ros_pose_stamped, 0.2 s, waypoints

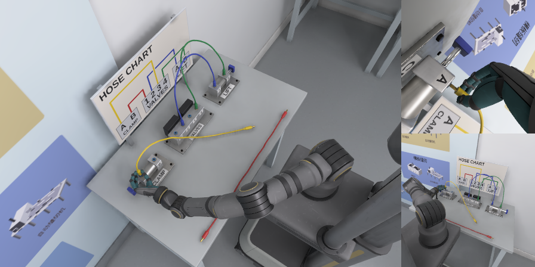R 618 308 91, 82 -57 -4, 57 82 7, 8, tips 12 27 105, 19 48 106, 7 49 105. Base. Camera 110 510 1152, 33 -38 -86, -82 -56 -7
pose: {position: {x: 0.6176, y: 0.3076, z: 0.0910}, orientation: {x: 0.237, y: 0.682, z: -0.183, w: 0.667}}
gripper: {position: 0.0083}
thumb: {thumb_x: 0.0122, thumb_y: 0.0274, thumb_z: 0.1047}
index: {index_x: 0.0194, index_y: 0.0477, index_z: 0.1059}
middle: {middle_x: 0.0066, middle_y: 0.0488, middle_z: 0.1048}
base: {forward: 0.0000, left: 0.0000, turn_left: 0.000}

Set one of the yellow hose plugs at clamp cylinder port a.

pose: {position: {x: 0.6172, y: 0.3076, z: 0.0875}, orientation: {x: 0.237, y: 0.682, z: -0.183, w: 0.667}}
gripper: {position: 0.0000}
thumb: {thumb_x: 0.0143, thumb_y: 0.0486, thumb_z: 0.0966}
index: {index_x: 0.0171, index_y: 0.0343, index_z: 0.1004}
middle: {middle_x: 0.0043, middle_y: 0.0392, middle_z: 0.0999}
base: {forward: 0.0001, left: 0.0000, turn_left: 0.000}
